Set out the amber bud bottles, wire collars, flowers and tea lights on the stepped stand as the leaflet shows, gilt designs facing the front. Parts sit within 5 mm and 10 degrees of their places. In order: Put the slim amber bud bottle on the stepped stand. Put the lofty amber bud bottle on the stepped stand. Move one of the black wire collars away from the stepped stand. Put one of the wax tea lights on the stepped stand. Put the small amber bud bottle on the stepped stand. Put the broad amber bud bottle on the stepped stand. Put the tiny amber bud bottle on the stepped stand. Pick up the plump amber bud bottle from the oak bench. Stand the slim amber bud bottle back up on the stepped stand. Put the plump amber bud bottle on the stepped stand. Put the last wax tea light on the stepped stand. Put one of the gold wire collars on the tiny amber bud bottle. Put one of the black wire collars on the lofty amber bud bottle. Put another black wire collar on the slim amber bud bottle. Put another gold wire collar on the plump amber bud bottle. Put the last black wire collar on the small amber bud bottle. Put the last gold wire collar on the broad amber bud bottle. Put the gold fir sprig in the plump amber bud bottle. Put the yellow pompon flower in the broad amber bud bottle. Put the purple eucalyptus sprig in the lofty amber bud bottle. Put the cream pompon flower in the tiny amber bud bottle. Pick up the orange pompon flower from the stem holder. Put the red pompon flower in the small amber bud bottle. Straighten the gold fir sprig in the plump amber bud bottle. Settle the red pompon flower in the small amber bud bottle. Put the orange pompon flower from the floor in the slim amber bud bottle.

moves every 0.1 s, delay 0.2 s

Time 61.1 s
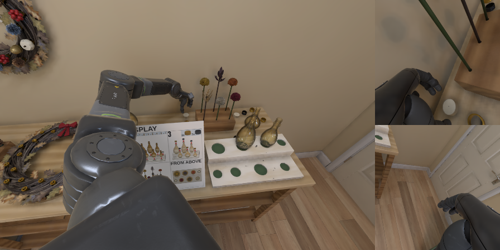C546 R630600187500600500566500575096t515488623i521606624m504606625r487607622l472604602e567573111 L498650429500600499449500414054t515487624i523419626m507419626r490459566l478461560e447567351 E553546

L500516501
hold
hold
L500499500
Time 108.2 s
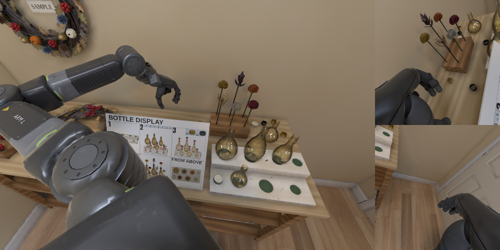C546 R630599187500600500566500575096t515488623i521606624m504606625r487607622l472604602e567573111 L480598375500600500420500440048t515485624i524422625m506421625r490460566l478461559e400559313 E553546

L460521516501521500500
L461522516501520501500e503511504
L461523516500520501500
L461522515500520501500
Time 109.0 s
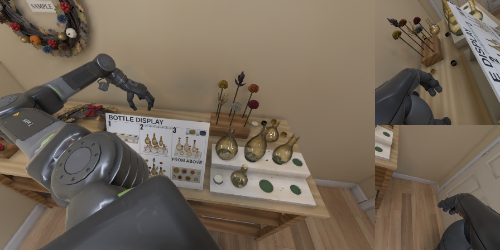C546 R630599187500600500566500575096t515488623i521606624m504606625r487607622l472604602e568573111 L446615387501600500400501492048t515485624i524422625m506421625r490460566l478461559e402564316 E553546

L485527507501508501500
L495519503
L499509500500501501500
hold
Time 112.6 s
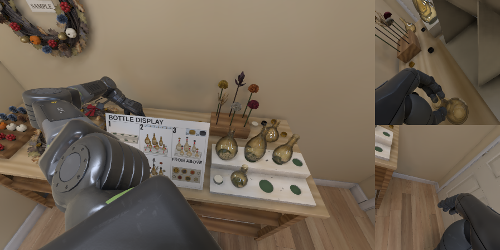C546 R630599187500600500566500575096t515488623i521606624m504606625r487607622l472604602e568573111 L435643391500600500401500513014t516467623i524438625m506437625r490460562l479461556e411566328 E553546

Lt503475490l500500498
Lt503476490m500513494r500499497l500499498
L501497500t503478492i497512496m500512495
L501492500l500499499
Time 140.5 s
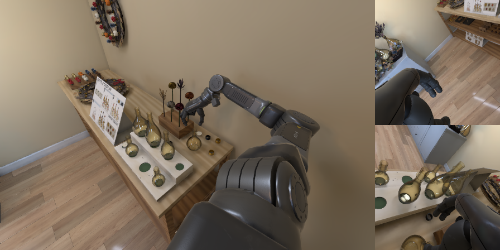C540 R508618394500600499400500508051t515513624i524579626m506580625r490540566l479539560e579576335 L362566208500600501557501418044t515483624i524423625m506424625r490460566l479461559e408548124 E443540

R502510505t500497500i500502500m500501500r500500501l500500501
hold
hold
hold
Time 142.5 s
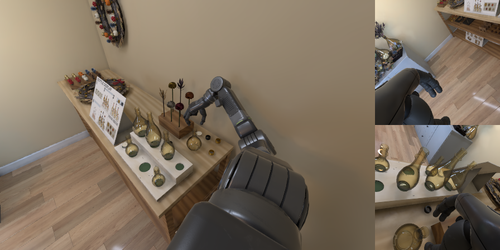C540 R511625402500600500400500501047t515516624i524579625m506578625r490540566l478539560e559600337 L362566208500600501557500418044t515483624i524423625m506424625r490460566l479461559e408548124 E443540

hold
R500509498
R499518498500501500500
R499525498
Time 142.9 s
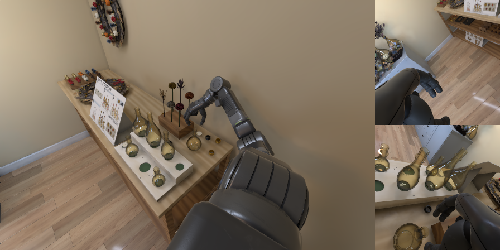C540 R511625402500600500400500501047t515516624i524579625m506578625r490540566l478539560e558600337 L362567208500600501557500418044t515483624i524423625m506424625r490460566l479461559e408548124 E443540

R499525499t500502500i500498500m500498500
R500526499t500505500r500500499l501500499
R500525499t501515498i499493499m500494499r500500497l501500498
R500523499t500503500i500499500m500499500r500500499l501500500
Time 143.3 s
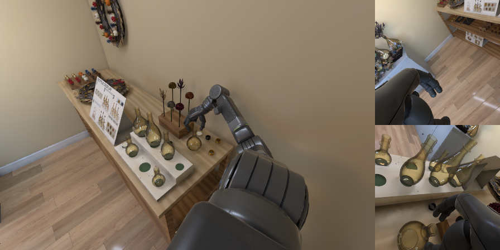C540 R511635402500600500400500502046t515516624i524578625m506577625r490540566l478539560e558603334 L362567208500600501557500418044t515483624i524423625m506424625r490460566l479461559e408548124 E443540

R499519500t500497501r500500501l500500501
R499512500m500502501l500500501
hold
R500499500
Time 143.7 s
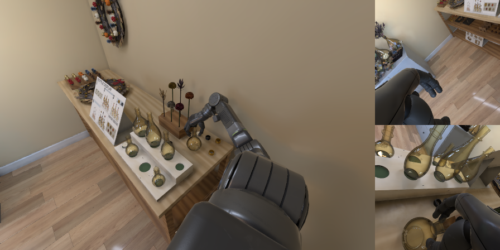C540 R511644402500600500400500502040t515521624i524576625m506575625r490540566l479539560e557606333 L362567208500600501557500418044t515483624i524423625m506424625r490460566l479461559e408548124 E443540

Rt500504499i500498500m500498500
Rt500510500i500492500m500492500
Rt500513500i500489500m500488500
Ri500489500m500488500
Rt500503499i500498500m500498499
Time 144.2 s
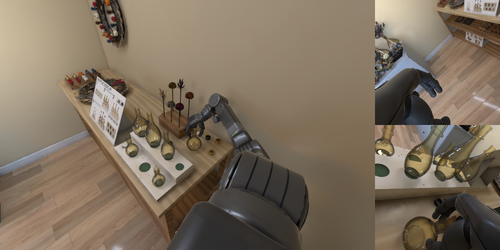C540 R511645402500600500400500502032t515524624i524572625m506571625r490540566l479539560e556607332 L362567208500600501557500418044t515483624i524423625m506424625r490460566l479461559e408548124 E443540

Rt501514495i499494498m500494497r500501498l500500498
Rt502524491i498490497m500489495r500500497
Rt501516495i499493498m500492497l501500497
Rt501515495i499493498m500491497r500500497
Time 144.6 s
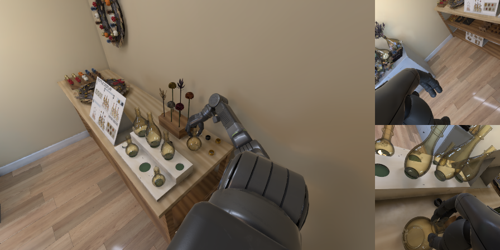C540 R511645402500600500400500502016t515533623i523564625m506565624r490540565l479539559e556607332 L362567208500600501557500418044t515483624i524423625m506424625r490460566l479461559e408548124 E443540

Rt502519493i499491497m499489496r500500497l501501497
Rt502521492
Rt502522491i499489497m499487495r500500497l500500498
Rl500500498
Rr500501497l500500498
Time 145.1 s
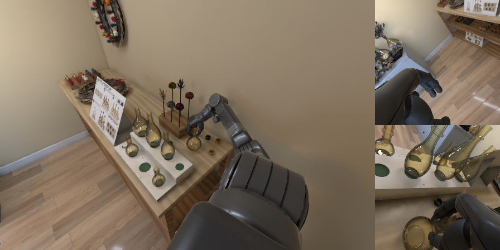C540 R511645402500600500400500502014t516534623i523563624m506564625r490540561l479540555e556607332 L362567208500600501557500418044t515483624i524423625m506424625r490460566l479461559e408548124 E443540

hold
Rt501520492i498491497r500501498l500501498
R500499500t501519493i498492497r500501498
Rt500518493m501488495
Rt500517494r499501499l500501499
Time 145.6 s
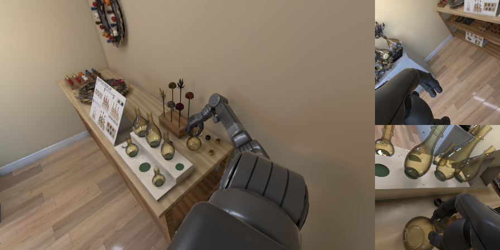C540 R511645402500600500400500502013t516535623i524562625m505564625r490541558l479541552e556607332 L362567208500600501557500418044t515483624i524423625m506424625r490460566l479461559e408548124 E443540

Ri498493498m500489496r499501499
hold
hold
R500497500
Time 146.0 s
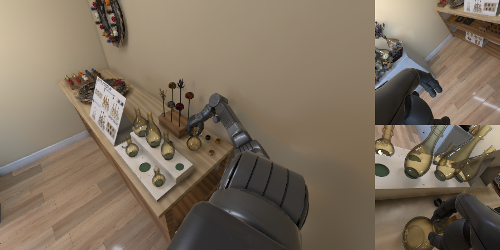C540 R511645402500600500400500502014t515534623i524562624m506564625r490542556l478542551e556607332 L362567208500600501557500418044t515483624i524423625m506424625r490460566l479461559e408548124 E443540

R500495500
R500489500
R499483500500501500500t501517494r500501500
R499474500500502500500t501518493i499492497m500488495
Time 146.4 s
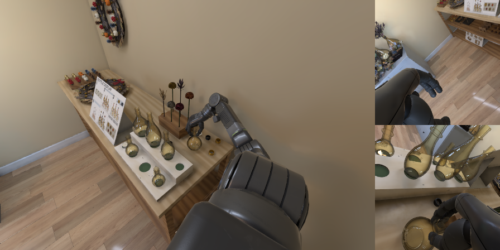C540 R511644402500600500400500502014t515534623i523563625m505564625r490542556l478542551e557606332 L362567208500600501557500418044t515483624i524423625m506424625r490460566l479461559e408548124 E443540

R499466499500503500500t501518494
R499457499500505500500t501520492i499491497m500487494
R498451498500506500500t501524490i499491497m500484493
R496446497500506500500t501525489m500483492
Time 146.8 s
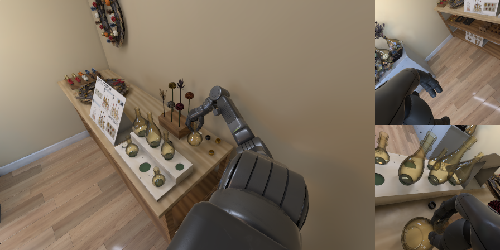C540 R511633402500600500400500505012t516535623i523560624m505564625r490543556l478542551e558604334 L362567208500600501557500418044t515483624i524423625m506424625r490460566l479461559e408548124 E443540

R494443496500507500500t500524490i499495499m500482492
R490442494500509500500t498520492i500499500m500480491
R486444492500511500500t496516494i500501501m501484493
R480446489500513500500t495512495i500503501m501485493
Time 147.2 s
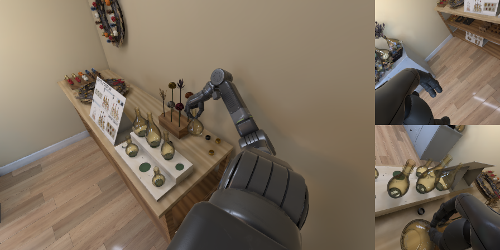C540 R509611401500600500401500515004t518540622i522554622m505565626r490543556l478542551e560599337 L362567208500600501557500418044t515483624i524423625m506424625r490460566l479461559e408548124 E443540

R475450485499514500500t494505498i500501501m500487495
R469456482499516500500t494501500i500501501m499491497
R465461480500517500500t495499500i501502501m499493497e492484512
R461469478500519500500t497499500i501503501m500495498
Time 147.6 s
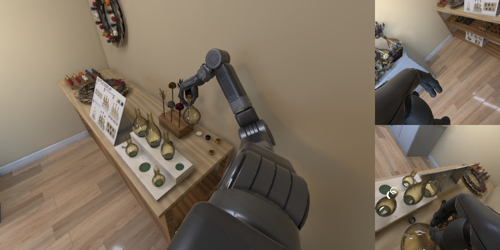C540 R501591396500600500406500533004t516540622i522556623m506562625r490543556l478542551e559591342 L362567208500600501557500418044t515483624i524423625m506424625r490460566l479461559e408548124 E443540

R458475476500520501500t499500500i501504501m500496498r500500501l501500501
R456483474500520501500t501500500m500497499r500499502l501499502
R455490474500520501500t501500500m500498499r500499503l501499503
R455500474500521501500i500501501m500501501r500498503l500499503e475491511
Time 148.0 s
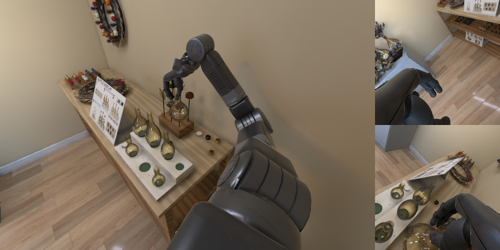C540 R485579387501600500418500557009t513536624i523559624m506560625r490543557l478542551e556584347 L362566208500600501557500418044t515483624i524423625m506424625r490460566l479461559e408548124 E443540

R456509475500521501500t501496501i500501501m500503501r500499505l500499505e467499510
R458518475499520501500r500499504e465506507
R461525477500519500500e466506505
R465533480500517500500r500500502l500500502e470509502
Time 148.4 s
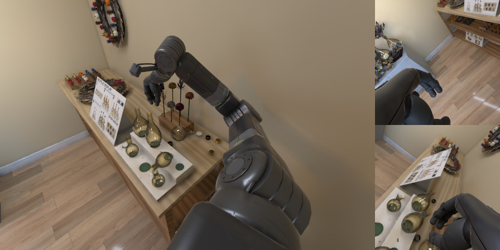C540 R467580377500600500437500578011t515535624i524561625m506560625r490541561l478540556e547579352 L362567208500600501557500418044t515483624i524423625m506424625r490460566l479461559e409548124 E443540

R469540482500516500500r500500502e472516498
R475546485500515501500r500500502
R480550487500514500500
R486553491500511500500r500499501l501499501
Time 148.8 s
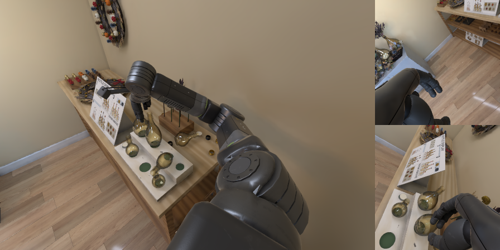C540 R454595369500600500458500591013t515533624i524561626m506561625r490541564l478540558e534583353 L362567208500600501557500418044t515483624i524423625m506424625r490460566l479461559e409548124 E443540

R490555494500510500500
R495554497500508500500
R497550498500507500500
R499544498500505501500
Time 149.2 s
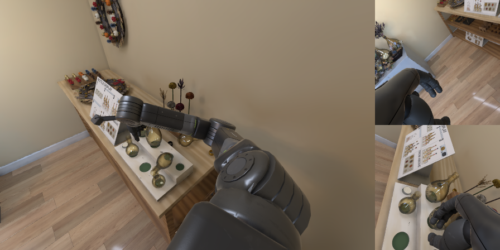C540 R448617365500600500473500596013t515533624i524561626m506561625r490540566l479539560e529594348 L362567208500600501557500418044t515483624i524423625m506424625r490460566l479461559e409548124 E443540

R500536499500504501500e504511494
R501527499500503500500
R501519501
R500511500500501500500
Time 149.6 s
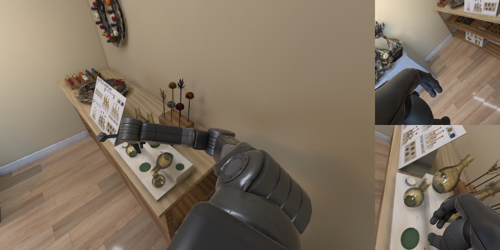C540 R447634365500600500480500598013t515533624i524561626m506561625r490540566l479539560e530600344 L362567208500600501557500418044t515483624i524423625m506424625r490460566l479461559e409548124 E443540

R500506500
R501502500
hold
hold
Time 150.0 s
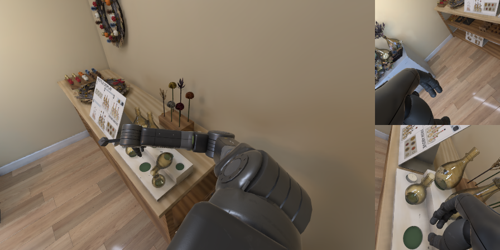C540 R447638365500600500481500598013t515533624i524561626m506561625r490540566l479539560e530602343 L362566208500600501557500418044t515483624i524423625m506424625r490460566l479461559e409548124 E443540

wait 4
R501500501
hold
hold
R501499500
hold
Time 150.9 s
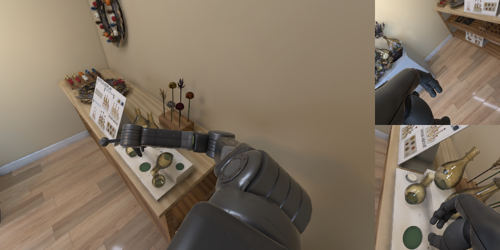C540 R447638365500600500481500598013t515533624i524561626m506561625r490540566l479539560e530602343 L362567208500600501557500418044t515483624i524423625m506424625r490460566l479461559e409548124 E443540

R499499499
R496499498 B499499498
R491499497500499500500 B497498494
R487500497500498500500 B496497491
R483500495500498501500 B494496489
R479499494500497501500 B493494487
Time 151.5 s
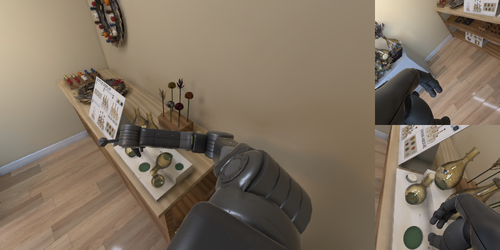C540 R446638364501600500481500598013t515533624i524561626m506561625r490540566l479539560e529603343 L362567208500600501557500418044t515483624i524423625m506424625r490460566l479461559e409548124 E443540

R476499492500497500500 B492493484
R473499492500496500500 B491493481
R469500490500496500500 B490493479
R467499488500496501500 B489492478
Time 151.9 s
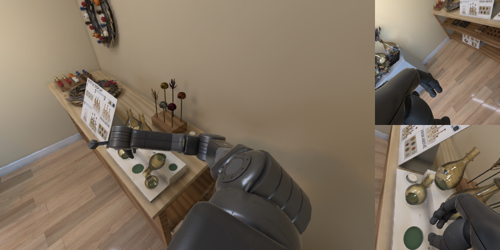C539 R437638362500600500477500597013t515533624i524561626m506561625r490540566l479539560e521604342 L362567208500600501557500418044t515483624i524423625m506424625r490460566l479461559e409548124 E443540

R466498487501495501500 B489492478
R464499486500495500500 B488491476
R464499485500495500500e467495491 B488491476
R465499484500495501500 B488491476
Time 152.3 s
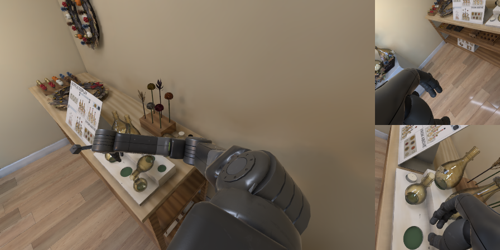C540 R423638357500600500471500596013t515533624i524561626m506561625r490540566l479539560e509605338 L362567208500600501557500418044t515483624i524423625m506424625r490460566l479461559e409548124 E443540

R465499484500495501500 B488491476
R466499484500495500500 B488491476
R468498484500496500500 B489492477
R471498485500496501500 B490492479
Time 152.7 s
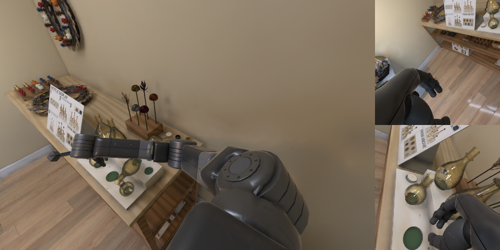C540 R408639351500600500465500594013t515533624i524561626m506561625r490540566l479539560e495604334 L362567208500600501557500418044t515483624i524423625m506424625r490460566l479461559e409548124 E443540

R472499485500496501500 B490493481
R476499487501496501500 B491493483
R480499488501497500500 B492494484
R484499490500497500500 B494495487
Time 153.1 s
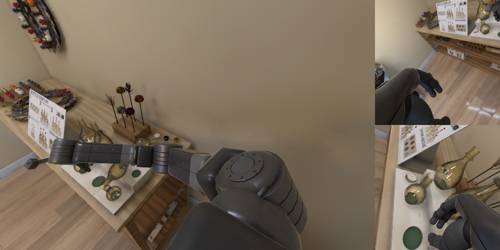C540 R395639345500600499459501591013t515533624i524561626m506561625r490540566l479539560e484602328 L362567208500600501557500418044t515483624i524423625m506424625r490460566l479461559e409548124 E443540

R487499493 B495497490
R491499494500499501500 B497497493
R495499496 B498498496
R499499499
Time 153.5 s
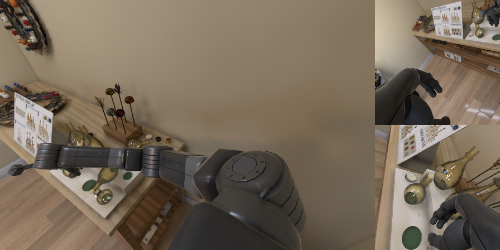C540 R388639341501600500456501590013t515533624i524561626m506561625r490540566l479539560e477600324 L362567208500600501557500418044t515483624i524423625m506424625r490460566l479461559e409548124 E443540

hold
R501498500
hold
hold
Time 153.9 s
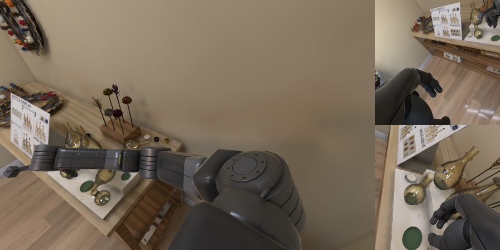C540 R386639340500600500455500589013t515533624i524561626m506561625r490540566l479539560e477600323 L362567208500600501557500418044t515483624i524423625m506424625r490460566l479461559e409548124 E443540

hold
R502487498501499500500t500496500i500504500m500504500
R502476495502498499500t500490500i500510500m500509500
R505474489506494496500t500485500i500515500m500514500
R508482484510490494500t500486500i500514500m500513500
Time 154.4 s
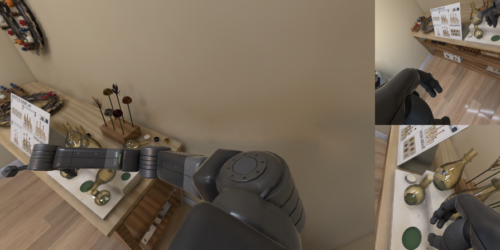C540 R386635339500600501454499589017t515531624i524563626m506563625r490540566l479539560e477599323 L362567208500600501557500418044t515483624i524423625m506424625r490460566l479461559e409548124 E443540

R510488481512487493500
R510491480512487492500m500504500
R511492480512487492500
R511493480512487492500
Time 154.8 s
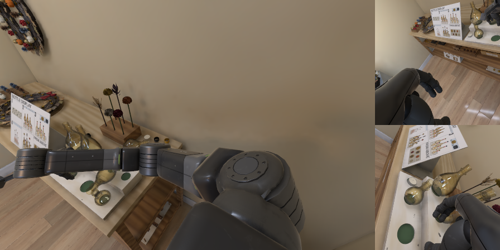C539 R389629333507599515442492581046t515516624i524578626m506577625r490540566l479539560e477598324 L362567208500600501557500418044t515483624i524423625m506424625r490460566l479461559e409548124 E443540

R511493481512487493500
R511493481512488493500
R512493483512488492500
R513494484512488492500e499494504
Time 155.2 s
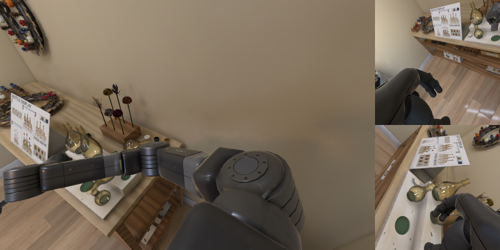C539 R393626326513593534427486567048t515515624i524578626m506578625r490540566l479539560e477598325 L362567208500600501557500418044t515483624i524423625m506424625r490460566l479461559e409548124 E443540

R513494485512487492500
R514494485512487493500
R515493486512487493500
R516494487512488492500
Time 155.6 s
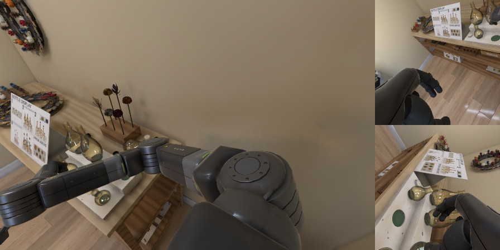C539 R398623320515584552415484550048t515515624i524578626m506578625r490540566l479539560e477596327 L362567208500600501557500418044t515483624i524423625m506424625r490460566l479461559e409548125 E443540

R516494489512488492500
R516494489512488492500
R517493490512487492500
R517493491512487493500
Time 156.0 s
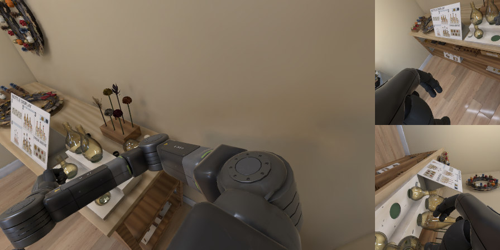C539 R404621315512572568406486531048t515515624i524578626m506578625r490540566l479539560e478594329 L362567208500600501557500418044t515483624i524423625m506424625r490460566l479461559e409548125 E443540

R518495492512488493500
R517498491512488492500
R516510492511488493500e503496505
R514522495510490494500
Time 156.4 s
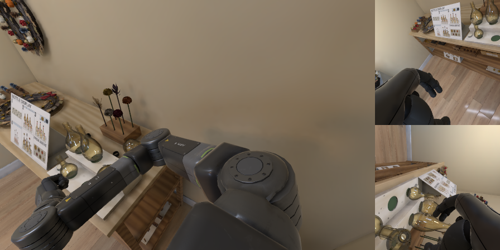C539 R410618312505558581401493512048t515515624i524578626m506578625r490540566l479539560e480592332 L362567208500600501557500418044t515483624i524423625m506424625r490460566l479461559e409548125 E443540

R511527498507493496500
R506524501503496497500
R503514502
R501505501500500500500
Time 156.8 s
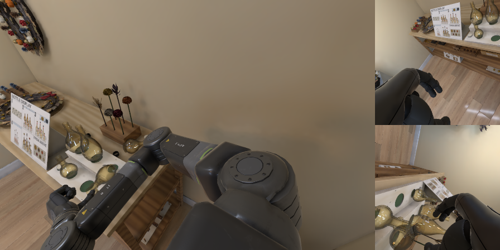C539 R415626310498547588400499499048t515515624i524578626m506578625r490540566l479539560e482592333 L362567208500600501557500418044t515483624i524423625m506424625r490460566l479461559e409548125 E443540

hold
hold
hold
R501504505
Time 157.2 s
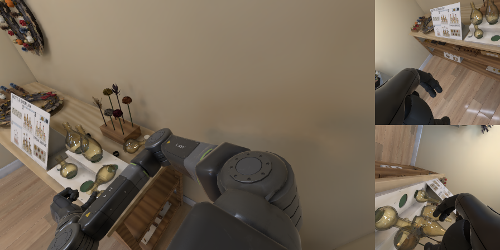C539 R415629310498547588400500498048t515515624i524578626m506578625r490540566l479539560e483594333 L362567208500600501557500418044t515483624i524423625m506424625r490460566l479461559e409548125 E443540

R501509510
R501511513
R500509513
R500507513
R501506514
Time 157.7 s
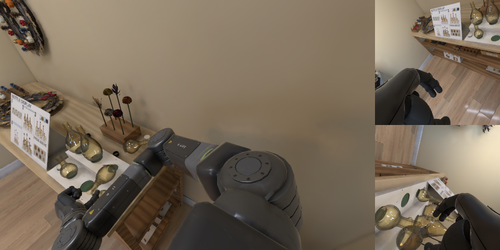C539 R415632313499547588400500498048t515515624i524578626m506578625r490540566l479539560e485595334 L362567208500600501557500418044t515483624i524423625m506424625r490460566l479461559e409548125 E443540

R501506513
R501506513
R501506513
R501505512e504497504
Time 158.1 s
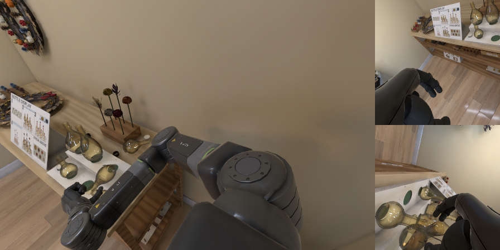C539 R414635318499547588400500498048t515515624i524578626m506578625r490540566l479539560e488595336 L362567208500600501557500418044t515483624i524423625m506424625r490460566l479461559e409548125 E443540

R501503508e501497502
hold
hold
Rt500504500i500497500m500498500
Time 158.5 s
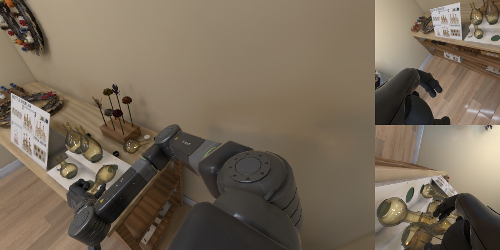C539 R414637323499547588400500498048t515515624i524578626m506578625r490540566l479539560e490594338 L362567208500600501557500418044t515483624i524423625m506424625r490460566l479461559e409548124 E443540

Rt500510500i500491500m500492500
Rt500513500i500488500m500489500
Rt500512500i500487500m500489500
Rt500507500i500495500m500492500
Rt501508498i500495499m500496499r500500499l500500499
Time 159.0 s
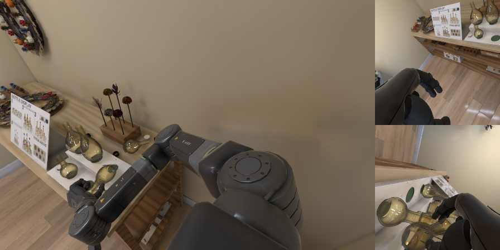C539 R414637323499547588400500498033t515523624i524571626m506571625r490540566l479539560e490594338 L362567208500600501557500418044t515483624i524423625m506424625r490460566l479461559e409548124 E443540

Rt502521493i499489496m499490496r500500497l500500498
Rt504532486i498482494m499485493l501500497
Rt504532485i497481493m499483493r500500497
Rt504531485i496481493r500500497l501501497
